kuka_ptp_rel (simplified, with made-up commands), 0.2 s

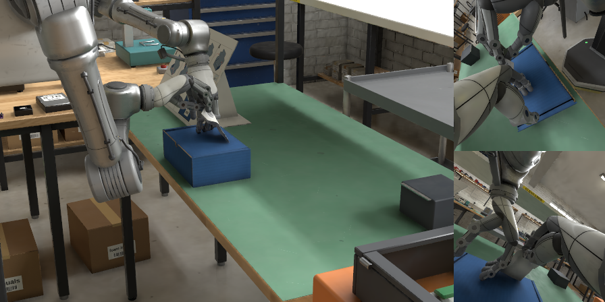R joints 14 -2 -72 90 -74 -79 89, 485 131 955, 77 2 -64, 64 -9 76, 0, tips 18 46 133, 26 57 136, 6 58 134, -12 51 130. L joints 44 62 -67 120 72 -59 -23, 496 223 886, -1 26 -97, -5 97 26, 50, tips 13 -18 134, 25 -85 136, 7 -84 135, -12 -85 132. Torso joints 823. Base. Camera -109 -1514 1477, 35 87 -35, 93 -37 -2

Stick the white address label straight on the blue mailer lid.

R: PTP_REL {A1 0.80, A2 -0.29, A3 -0.60, A4 -0.65, A5 0.53, A6 -1.70, A7 0.46}
L: PTP_REL {A1 1.56, A2 -0.13, A3 0.58, A4 0.03, A5 1.51, A6 -1.11, A7 0.35}
L: GRIP(50.2)
